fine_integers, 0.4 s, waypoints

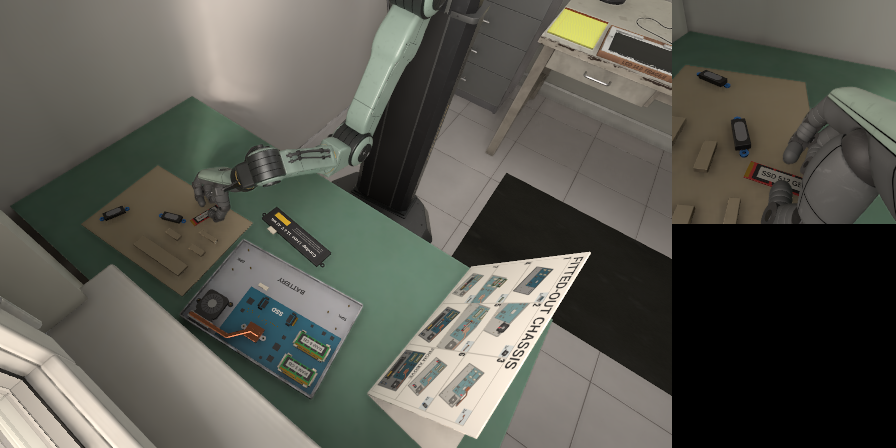R 637 -238 33, 40 -14 -91, -31 -95 1, 11, tips 22 35 128, 24 77 130, 8 52 89, -13 48 80. Base. Camera 991 291 836, -52 -24 -82, -51 86 7
63744,-23833,3267,29539,-4723,6498,1092,2234,3461,12833,2374,7712,13042,814,5214,8936,-1348,4848,7969,0,0,0

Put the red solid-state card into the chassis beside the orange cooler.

63769,-24341,2708,29464,-4960,6471,1136,2245,3421,12851,2371,7725,13049,810,5192,8905,-1347,4804,7975,18,0,4
